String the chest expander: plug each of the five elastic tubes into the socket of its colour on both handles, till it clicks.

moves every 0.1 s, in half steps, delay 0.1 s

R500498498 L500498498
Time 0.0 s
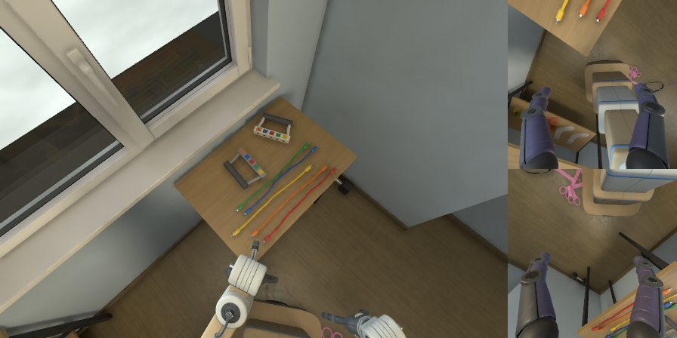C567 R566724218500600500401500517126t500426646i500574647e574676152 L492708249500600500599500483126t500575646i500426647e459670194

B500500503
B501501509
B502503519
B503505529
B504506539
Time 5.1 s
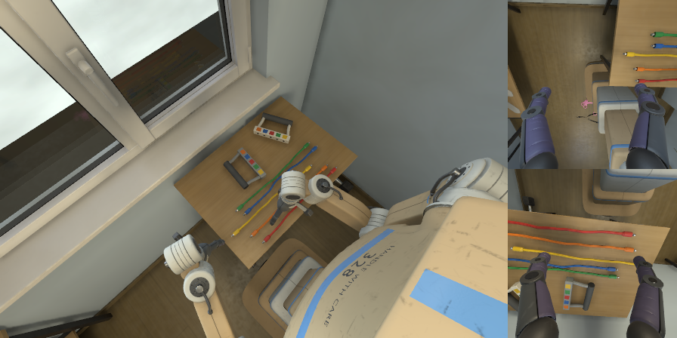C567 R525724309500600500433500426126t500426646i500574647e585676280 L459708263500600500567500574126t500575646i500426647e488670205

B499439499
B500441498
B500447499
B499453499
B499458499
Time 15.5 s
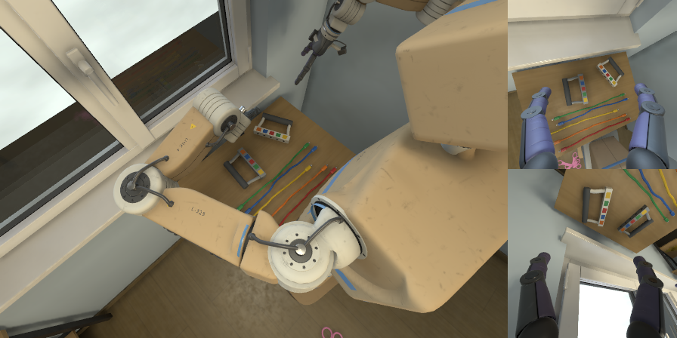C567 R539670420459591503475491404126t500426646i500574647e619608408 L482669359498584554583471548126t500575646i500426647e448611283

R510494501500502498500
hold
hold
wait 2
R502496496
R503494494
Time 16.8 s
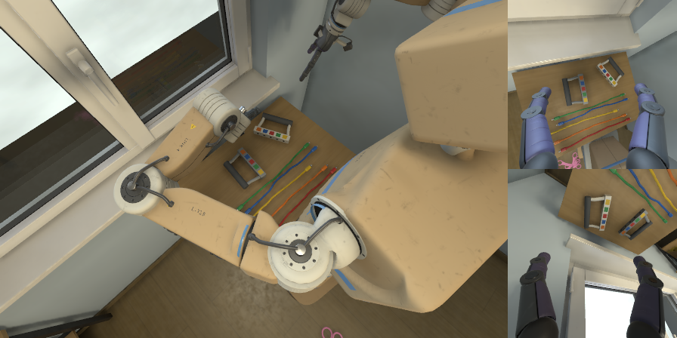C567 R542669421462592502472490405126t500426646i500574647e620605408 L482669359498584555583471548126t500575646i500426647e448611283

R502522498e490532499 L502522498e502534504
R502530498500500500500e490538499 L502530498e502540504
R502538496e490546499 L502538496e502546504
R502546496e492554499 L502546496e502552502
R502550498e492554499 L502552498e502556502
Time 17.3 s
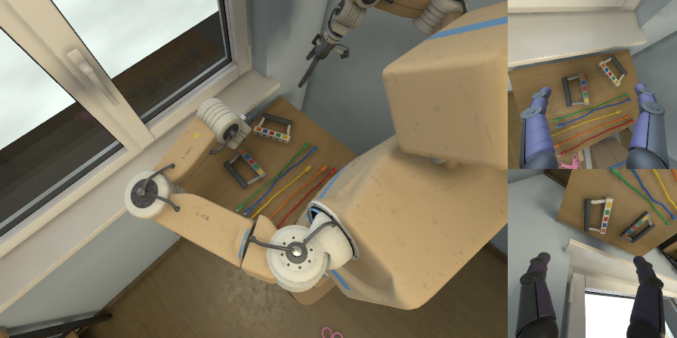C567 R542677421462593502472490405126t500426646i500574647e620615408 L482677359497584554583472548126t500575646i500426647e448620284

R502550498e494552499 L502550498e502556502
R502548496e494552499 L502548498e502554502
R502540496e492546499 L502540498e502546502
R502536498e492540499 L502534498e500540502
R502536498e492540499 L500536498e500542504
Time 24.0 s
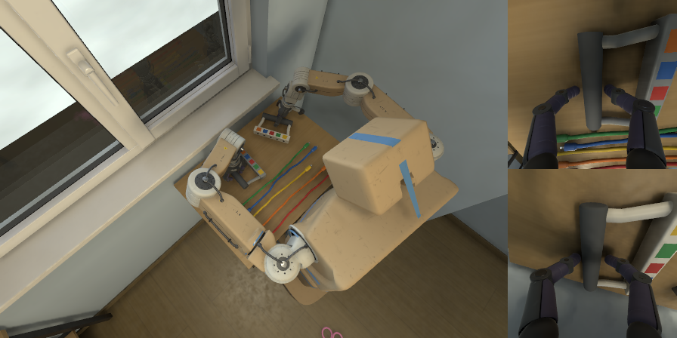C567 R523760425477597508466500406032t500476647i500524647e588679399 L473760353500600500578500563032t500523646i500475646e460670305

Rt500521490i500469485 Lt500476489i500533484
Rt500523489i500467483 Lt500469484i500541475
R504490498t500523489i500466482 L502488498t500471485i500539477
R506478497t500526487i500462478 L499474494t500470485i500540477e502474498
R520470498500508500500t500527486i500459476 L484468480i500540477e492464483
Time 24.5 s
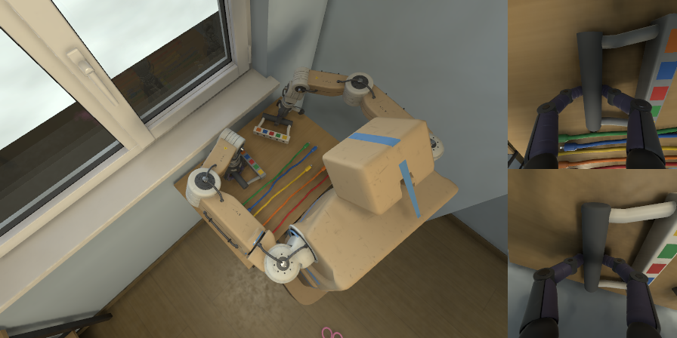C567 R523760425477597508466500406023t500481645i500521646e588679400 L473760353500600500578500563023t500520645i500481645e460669305

R542472497500518500500t500527486i500458475 L463474458502498500500t500469484i500541476
R566482496500526500500t500527485i500457473 L446484436500496500500
R580488497500532500500i500456473 L437490429500494500500
R592494497498538500500t500527486i500456472e578494529 L433494423500494498500
R592496497498538500500i500455471e571482522 L433496423500496498500
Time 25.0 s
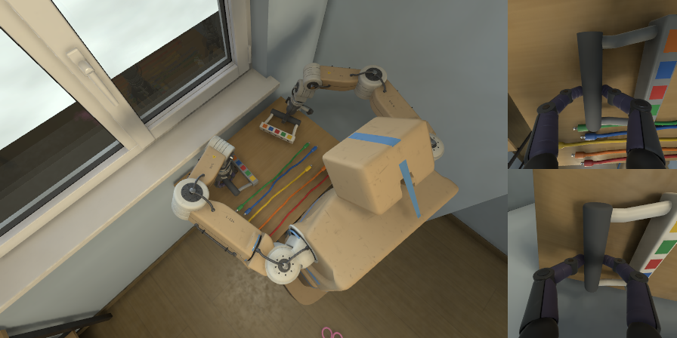C567 R535755425479597513450501414023t500482644i500521646e601677406 L463755341499600500576501565022t500520645i500481645e452664293

R582502497498534500500t500528485i500454469e558484515 L433496423500496500500
R562510499498526500500e541498509 L433496423500494500500
R540518499498516500500e523510505 L437500429500494500500
R518520498e506510501 L447506440500496500500
R508516497e498510500 L463514456
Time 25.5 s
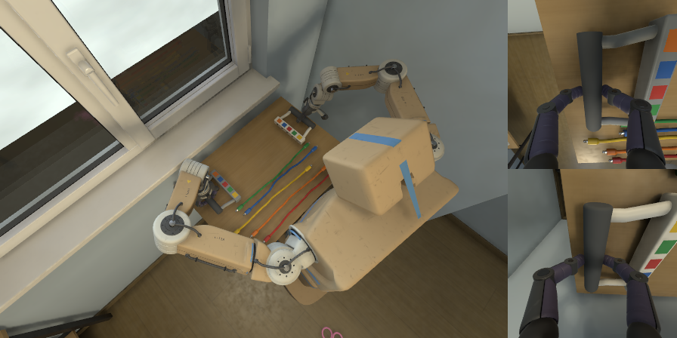C567 R553757426483597518429500430023t500482644i500521646e616675410 L445755322500600500573500568022t500520645i500481645e443664272

R504508498 L481522478t500470485i500540477
L497520492
R502498500500500500500t500531483i500453468 L502506500
Rt500532482i500452466
Ri500451466
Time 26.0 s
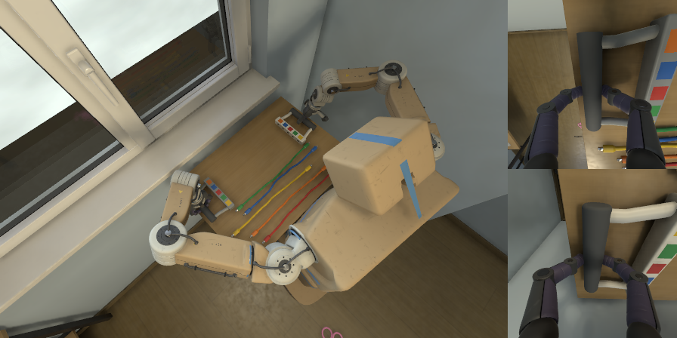C567 R554760425483597518428500430023t500481644i500520645e617677410 L439760316500600500572500569022t500520645i500481645e442667268

hold
Rt500518493i500471487 Lt500484494i500522491
Rt500501500i500499500 Lt500499500i500501500
Rt500498500i500502500 Lt500502500i500498500
Lt500503500i500498500
Rt500500499
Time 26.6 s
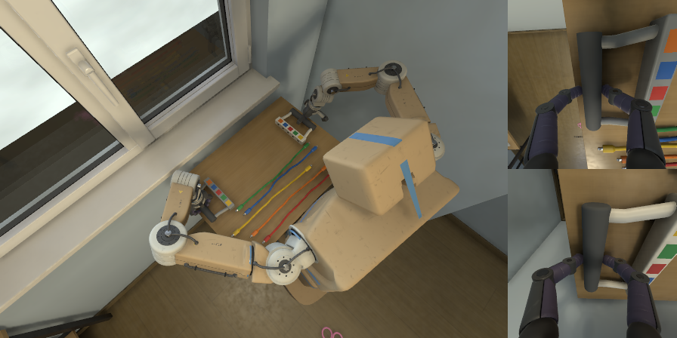C567 R554760425483597518428500430028t500478645i500523646e617677410 L439760316500600500572500569028t500522646i500478646e442667268

hold
R502490500 L502488498
R502476500 L502470498
R502454498e500470498 L508444497
R502432498t500499500e497446494 L520420498t500501500i500499500
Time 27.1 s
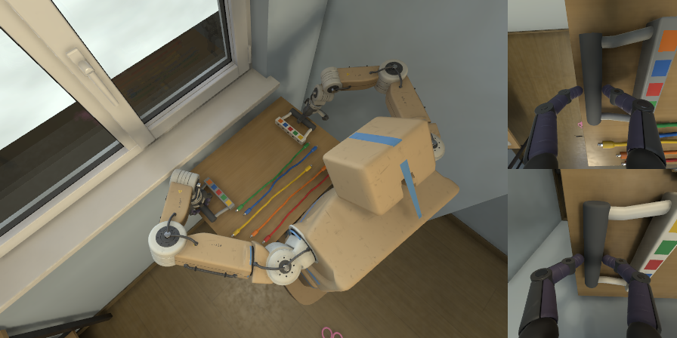C567 R554757426483597518428500430028t500479644i500523645e617676410 L439756316500600500572500569029t500523645i500477646e442665267

R504428498t500498501i500501501e497436492 L532424494t500502500e511452495
R502442498t500497501i500502501e495444491 L539452491i500498501e510464499
R502468500t500497501e493468493 L533482492i500498501e506484503
R500484500t500497501 L516492496e503494506
Le501500506
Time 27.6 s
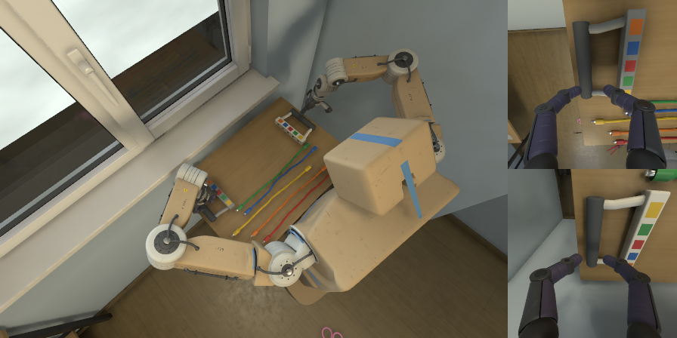C567 R554744425483597518428500430032t500476645i500524646e617663408 L447744315500600500572500569033t500525645i500475646e444657264

hold
Ri500501500 Lt500501501
B499499495
B498497482
L504496500 B496494464
B493491449
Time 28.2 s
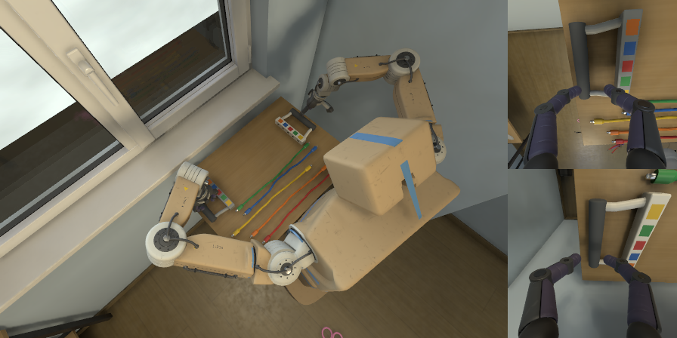C567 R557744426484597518427500432035t500474646i500525646e620662407 L448744317500600500574500567035t500526646i500475647e444657267

B492490440
B492490440
B494491449
B495493464
B498497482
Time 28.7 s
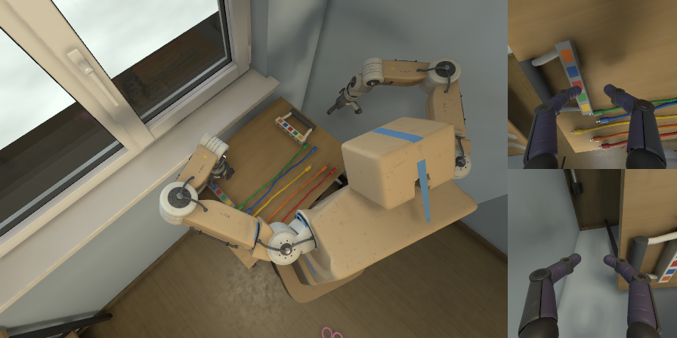C567 R591744426487597521415500448035t500474646i500525646e649662396 L462744341500600500586500552035t500526646i500475647e448656293

hold
hold
hold
hold
hold
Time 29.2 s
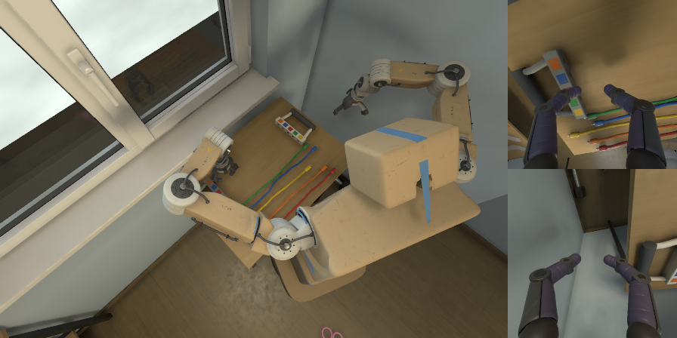C567 R595744426488597521413500450035t500474646i500525646e653662393 L464744345500600500587500549035t500526646i500475647e449657297

hold
R493498495502490502500t500504500i500496500 L515498504500492498500t500494500i500505500
R483500492502480502500i500491500 L530500513500482498500
R468504488504462504500t500504500i500496500 L555502524500466496500t500494500i500505500
R454506483507448505500t500504500i500496500 L579504535499452492500t500495500i500505500
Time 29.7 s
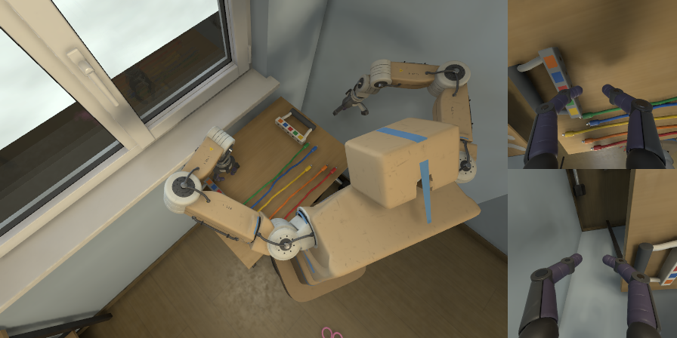C567 R594744425486597521417500444029t500477646i500522646e653662393 L467744346501600500584499554027t500522646i500478647e450657299

R445506480507440505500t500504500i500496500 L598506543499440490500t500495498i500506498
R441506479507434505500t500504500 L608506550499434490500t500483493i500524490
R443506480507434505500t500504499i500493498 L610506550499432490500t500494498i500508497
R443506480507434507500t500516494i500477490 L610508550499430488500t500487495i500518492e548514567
R443504480507436507500t500505498i500492497 L608508548501430488500t500508504i500490505
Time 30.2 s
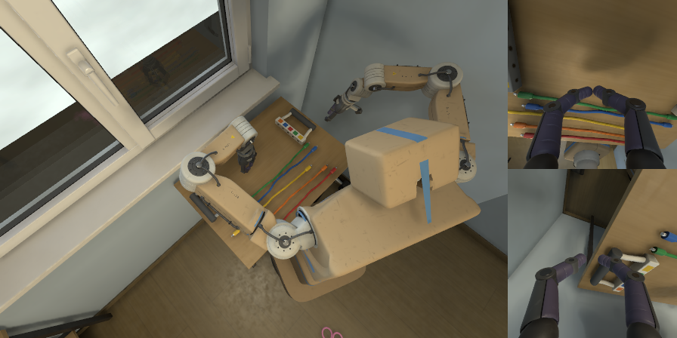C567 R580746421473595516453501412018t500482646i500516646e648665394 L489746357508600501550496586000t500509643i500493642e458659315

R441506479509434505500t500511495i500484493 L610508550501428490500
R441506479509434505500t500493503i500512505e454502499 L608508548499430490500t500508503
R441506481507434507500e447500496 L610506550499430488500
R441504481507436507500e443502495 L610506550501430488500
R441504481507436505500e433508494 L608506546501432490500
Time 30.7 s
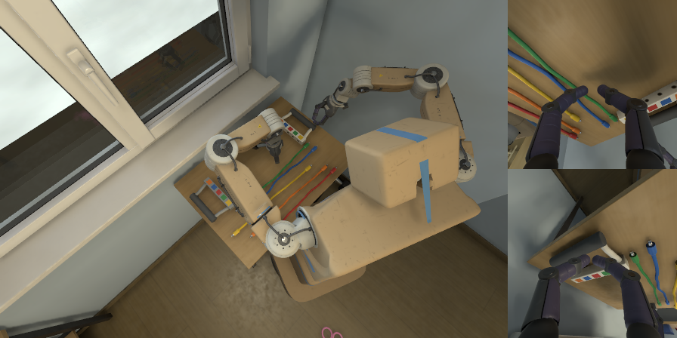C567 R563749415462593500517507402008t500487645i500511645e638665394 L521749372515599507482496598014t500516646i500485646e474665331

R441506481507436505500 L600506543501436490500i500499500
R447506480507442505500 L589506538501444490500
R460504485507456505500 L564504527499458492500
R473500489504472504500 L538500516500474496500
R487498493502486502500 L519498506502488498500
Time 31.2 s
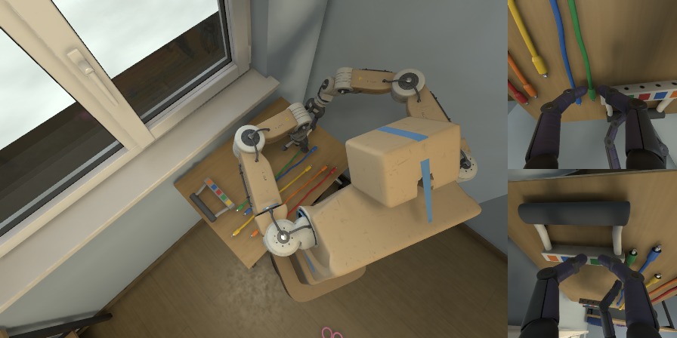C567 R549751411462591485564514424015t500484646i500516646e621667391 L546751383517597515435500576016t500516646i500484646e493670341

hold
L500498498
hold
hold
hold
hold
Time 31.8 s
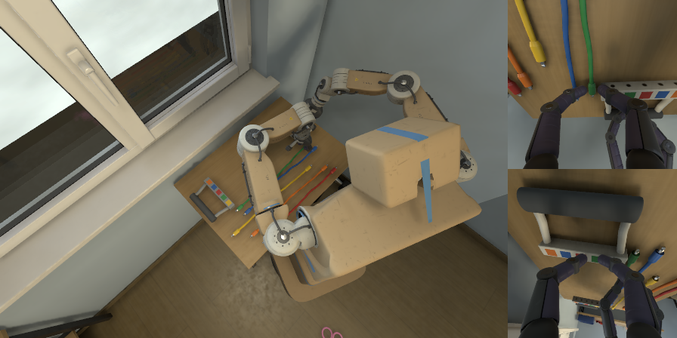C567 R547751410462591483568515428015t500484646i500516646e619667390 L548751384517597516431500572016t500516646i500484646e495671342

L498496498
hold
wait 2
R502510496t500502500i500496499 L508510501500498500500
R501522494t500510496i500485494 L515522506500496502500
R502530496t500504499i500493498 L517532508
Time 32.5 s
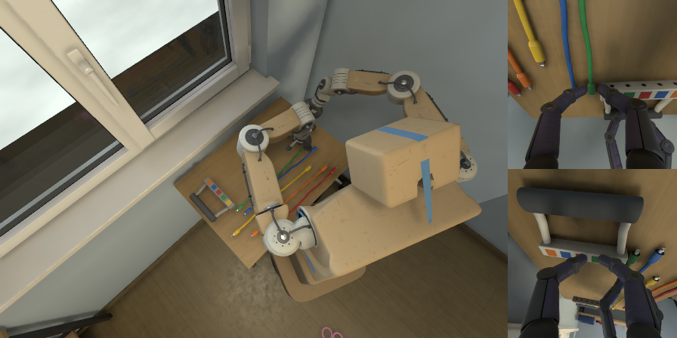C567 R547752410462591483568515428015t500484646i500515646e619668390 L548752385517597517430500572016t500516646i500484646e495671342

R502530496t500511496i500484493 L515536508
R502526496502500500500t500495503i500508504 L508532503
R500522496i500509504 L502524498
Rt500494502 L500512496
R502502498i500504501
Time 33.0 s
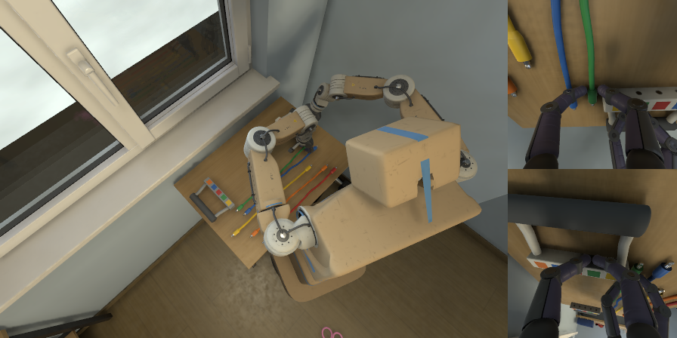C567 R547760410462591483568515428006t500488646i500510645e618673390 L551761387516597517430500571016t500516646i500484646e500677343

hold
R502498498i500501500
hold
Ri500502500 Li500500501
R500496498
